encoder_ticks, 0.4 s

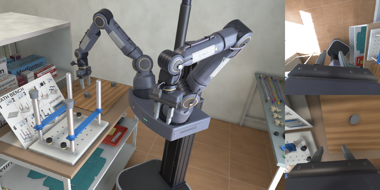R joints 17 36 -44 100 18 44 -12, 318 -500 895, -6 10 -99, -79 -62 -1, 62. L joints -15 -12 -22 113 -25 77 25, 296 338 1139, 0 0 -100, 43 -90 0, 42. Torso joints 577. Base. Camera 765 898 1618, -48 -74 -47, -86 51 8
2242,2457,1553,3183,2251,2549,1910,62,1879,1908,1800,3336,1761,2924,2328,42,577,0,0,2048

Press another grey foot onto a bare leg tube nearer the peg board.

2424,2569,1588,3033,2333,2577,1845,62,1879,1908,1801,3335,1761,2926,2329,42,576,0,0,2048
